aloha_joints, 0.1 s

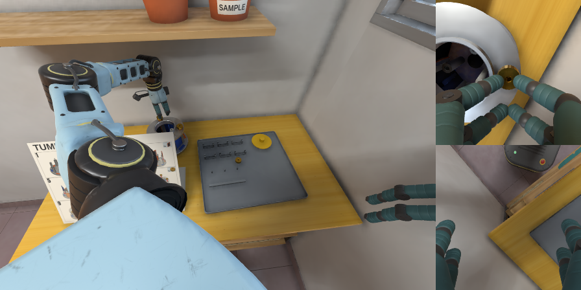R joints -46 147 65 110 -56 81 138, 401 -100 1161, 0 0 -100, -29 96 0, 112, tips 19 -66 131, 19 66 131, -19 66 131, -19 -66 131. L joints 62 95 -82 64 -80 74 46, 311 690 955, -1 1 -100, 22 98 0, 9, tips 19 13 129, 19 -13 130, -19 -7 129, -19 7 129. Torso joints 767. Base. Head 49 50. Camera 102 58 1463, 42 49 -76, 76 -65 0
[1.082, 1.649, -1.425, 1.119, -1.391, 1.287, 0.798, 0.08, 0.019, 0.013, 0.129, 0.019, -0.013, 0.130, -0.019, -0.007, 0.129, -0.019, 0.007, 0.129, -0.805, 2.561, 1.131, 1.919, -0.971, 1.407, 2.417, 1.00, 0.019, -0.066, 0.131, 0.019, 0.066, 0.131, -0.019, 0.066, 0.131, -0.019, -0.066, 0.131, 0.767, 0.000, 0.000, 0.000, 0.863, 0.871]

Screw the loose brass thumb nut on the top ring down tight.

[1.229, 1.696, -1.586, 1.209, -1.401, 1.255, 0.105, 0.00, 0.019, 0.009, 0.128, 0.019, -0.006, 0.127, -0.019, -0.005, 0.128, -0.019, 0.005, 0.127, -0.803, 2.569, 1.124, 1.915, -0.968, 1.402, 2.415, 1.00, 0.019, -0.066, 0.131, 0.019, 0.066, 0.131, -0.019, 0.066, 0.131, -0.019, -0.066, 0.131, 0.769, 0.000, 0.000, 0.000, 0.860, 0.870]
